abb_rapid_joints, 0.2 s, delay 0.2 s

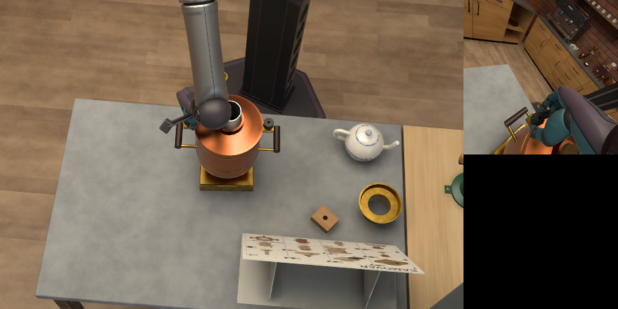R joints 9 69 32 77 129 -82 -9, 526 4 1062, 0 0 -100, -64 -77 0, 18, tips 16 23 124, 15 67 125, 7 45 63, -10 43 56, -22 42 51. Torso joints 975. Base. Camera 1236 417 2571, -40 -16 -90, -44 90 3
MoveAbsJ [8.8,69.1,31.7,77.4,128.6,-81.9,-9.4], vmax, fine, tool0;
g_MoveTo 18.2;
Set_thumb [16.2,22.9,124.1];
Set_index [15.2,67.1,125.2];
Set_middle [6.5,45.0,63.0];
Set_ring [-9.8,43.0,56.2];
Set_little [-21.7,41.6,50.8];
Set_torso [974.9];
Set_base [0.0,0.0,0.0];

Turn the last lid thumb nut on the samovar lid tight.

MoveAbsJ [8.4,59.9,28.9,101.5,94.5,-60.7,-30.5], vmax, fine, tool0;
g_MoveTo 17.3;
Set_thumb [15.2,23.9,124.1];
Set_index [15.2,69.7,125.2];
Set_middle [6.6,43.7,73.1];
Set_ring [-9.8,38.9,63.6];
Set_little [-21.8,39.4,55.0];
Set_base [-0.1,0.0,0.0];
